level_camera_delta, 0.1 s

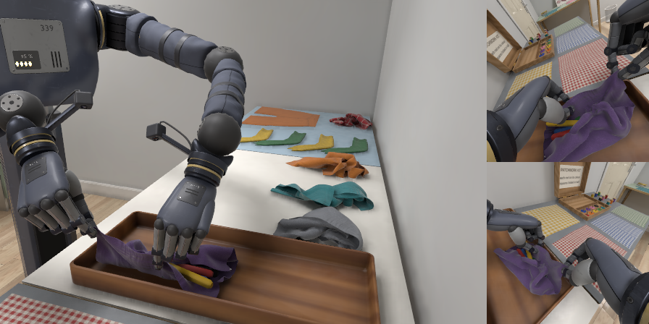R -230 300 492, 46 88 10, 24 -2 -97, 0, tips 15 41 123, 17 53 124, 7 45 63, -10 42 56, -22 42 51. L -115 340 473, -27 96 -3, 14 7 99, 0, tips 15 -40 123, 17 -53 124, 7 -45 63, -10 -41 57, -22 -41 51. Base. Camera 401, 1 34 94, 100 -4 0

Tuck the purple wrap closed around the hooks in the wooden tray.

R500500500t501511496i502489495m500500500r500500500l500500500 L501493501t501487495i502513495m500500500r500498499l500501500 B500500500
